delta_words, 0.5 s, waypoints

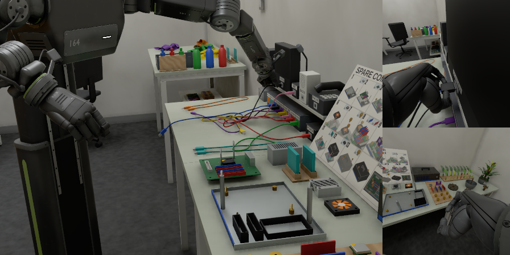R -189 257 796, 31 86 39, 78 0 -63, 8, tips 15 25 91, 15 55 92, 5 36 62, -8 34 56, -18 33 50. L 321 399 1753, 57 80 16, 28 -1 -96, 6, tips 10 -27 90, 15 -55 93, 6 -38 52, -9 -36 47, -18 -35 43. Base. Camera 519, -2 30 95, 100 6 0

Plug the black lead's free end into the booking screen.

R right 2 tipaway 0 open 1i500499499m500500500r501501501l501499500 L right 10 down 2 tipaway 1 cw 1 close 6t508474482i507529477m500500500r501502500l500500500 B500500500
